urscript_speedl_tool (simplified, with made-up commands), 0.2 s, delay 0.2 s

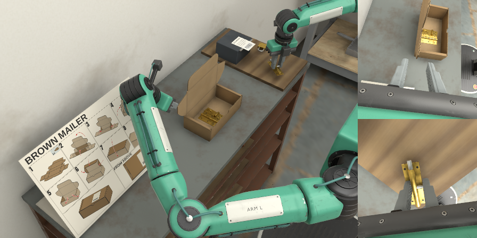R 409 1010 1237, 0 100 1, 95 -1 30, 21. L -28 873 877, 41 75 52, 80 -1 -61, 35. Base. Camera 1891, 0 74 68, 100 0 0

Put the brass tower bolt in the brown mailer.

right: speedl(in_tool([-0.014, -0.255, -0.071, 0.06, 0.13, -1.14]), a=5)
right: rq_move(255)
left: speedl(in_tool([-0.004, -0.004, 0.000, 0.00, 0.00, 0.00]), a=5)
left: rq_move(174)
set_base([0.000, 0.000, 0.00])
